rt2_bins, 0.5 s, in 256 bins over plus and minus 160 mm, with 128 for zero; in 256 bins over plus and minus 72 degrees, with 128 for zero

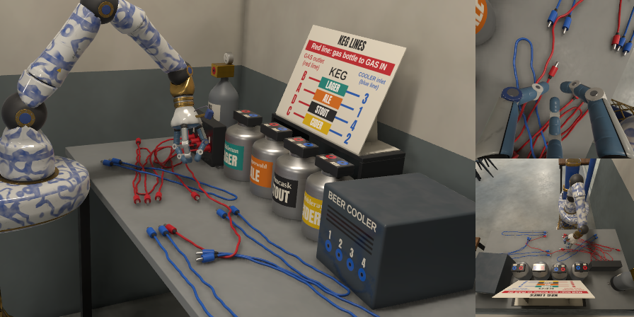R 505 -67 874, -1 -40 -92, -100 6 -1, 22, tips 0 -19 146, 16 9 147, -17 9 147. Base. Camera -203 -1610 1478, 46 82 -33, 88 -47 6

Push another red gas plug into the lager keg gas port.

0 128 126 118 128 129 128 215 128 128 128 128 128 128 128 128 128 128 128 128
